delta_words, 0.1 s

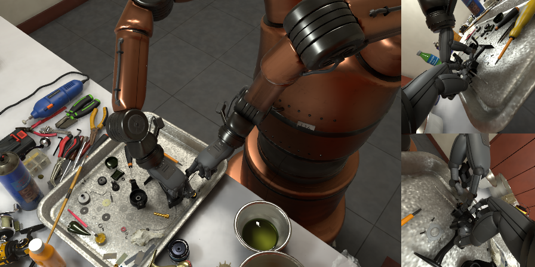R -68 827 468, 0 100 0, 82 0 -57, 25, tips 13 14 91, 13 65 91, 5 37 56, -9 34 50. L 0 820 508, -13 99 -10, 75 16 64, 0, tips 28 -65 79, 24 -93 101, 4 -34 54, -9 -32 49. Camera 848, -1 79 61, 100 1 0

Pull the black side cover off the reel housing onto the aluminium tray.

R up 5 tipaway 0 close 16t500507499i501494498m500500498r500501498 L right 2 down 5 away 2 tipaway 1 tipright 1t500500500i500510503m500500500r500500500
